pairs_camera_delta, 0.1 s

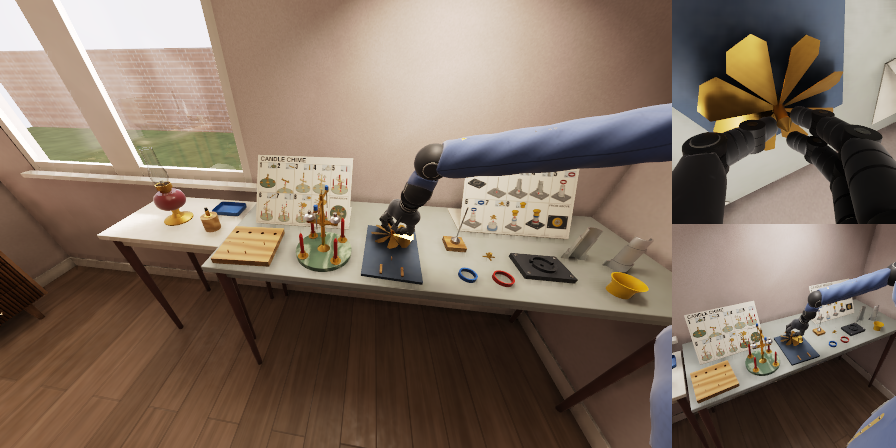R 227 15 872, -2 41 91, -79 -56 24, 11, tips 0 -18 177, 15 16 179, -15 14 178. Base. Head -7 34. Camera 1375, 0 -82 -57

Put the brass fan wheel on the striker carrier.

position x=+0 y=+0 z=+0 grip=-2 thumb thumb_x=+0 thumb_y=-1 thumb_z=+0 index index_x=+0 index_y=+0 index_z=-1 middle middle_x=+0 middle_y=-5 middle_z=+0 | base forward=+0 left=+0 turn_left=+0.0
